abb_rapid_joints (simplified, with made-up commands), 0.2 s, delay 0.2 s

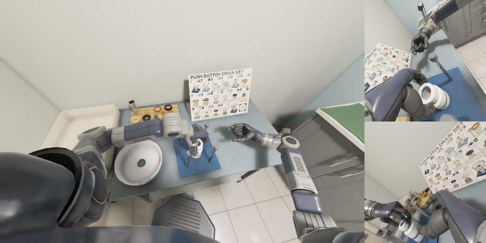R joints 57 38 -63 62 118 -82 -11, 477 -149 151, -42 90 -14, 90 43 0, 28, tips 15 17 124, 15 76 125, 7 44 74, -10 40 66, -22 39 59. L joints 41 55 -91 115 43 -68 23, 401 11 127, 0 -1 -100, -66 75 0, 61, tips 15 -9 124, 24 -85 126, 6 -84 126, -10 -40 66, -22 -39 59. Torso joints 629. Base. Head 13 52. Camera 107 17 663, 60 14 -79, 23 -97 0
T_ROB_R: MoveAbsJ [57.3,37.9,-62.8,61.8,117.9,-82.4,-11.3], v10, fine, tool0;
T_ROB_R: g_MoveTo 27.8;
T_ROB_R: Set_thumb [14.7,17.1,124.3];
T_ROB_R: Set_index [15.2,76.1,125.1];
T_ROB_R: Set_middle [6.6,43.5,74.0];
T_ROB_R: Set_ring [-9.9,39.9,65.8];
T_ROB_R: Set_little [-21.6,39.4,59.2];
T_ROB_L: MoveAbsJ [40.8,55.0,-91.4,114.5,43.4,-68.0,22.9], v10, fine, tool0;
T_ROB_L: g_MoveTo 60.6;
T_ROB_L: Set_thumb [15.1,-9.1,124.4];
T_ROB_L: Set_index [23.9,-84.9,125.9];
T_ROB_L: Set_middle [6.1,-84.5,125.7];
T_ROB_L: Set_ring [-10.0,-40.2,65.7];
T_ROB_L: Set_little [-21.8,-39.2,59.2];
Set_torso [628.7];
Set_base [0.0,0.0,0.0];
Set_head [13.2,51.6];

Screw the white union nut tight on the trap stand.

T_ROB_R: g_MoveTo 27.4;
T_ROB_R: Set_thumb [14.8,16.9,124.9];
T_ROB_R: Set_index [15.2,76.4,124.9];
T_ROB_R: Set_middle [6.6,43.5,74.1];
T_ROB_R: Set_ring [-9.9,39.8,65.8];
T_ROB_R: Set_little [-21.6,39.5,59.1];
T_ROB_L: MoveAbsJ [19.9,44.0,-83.7,114.2,9.6,-103.5,72.4], v500, fine, tool0;
T_ROB_L: g_MoveTo 52.4;
T_ROB_L: Set_thumb [15.1,-14.2,124.4];
T_ROB_L: Set_index [23.9,-83.6,125.9];
T_ROB_L: Set_middle [6.0,-80.9,125.2];
T_ROB_L: Set_ring [-10.1,-40.5,65.5];
T_ROB_L: Set_little [-21.4,-39.7,58.9];
Set_base [0.1,0.1,0.0];
